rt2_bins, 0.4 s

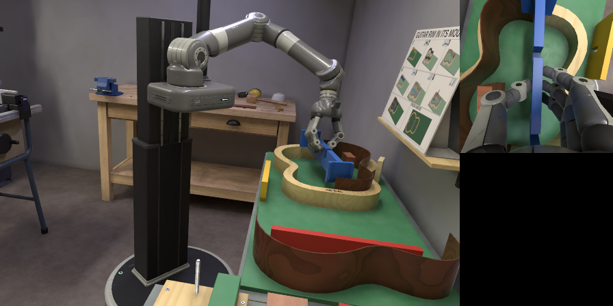R 473 316 992, 26 -32 -91, -67 -74 6, 12, tips 0 -18 175, 30 17 178, 0 17 178, -30 16 178. Base. Camera 1114 -776 1346, -68 66 -32, 68 73 7

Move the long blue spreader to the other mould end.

0 128 128 139 128 128 128 255 128 128 128 128 128 128 128 128 128 128 128 128 128 128 128
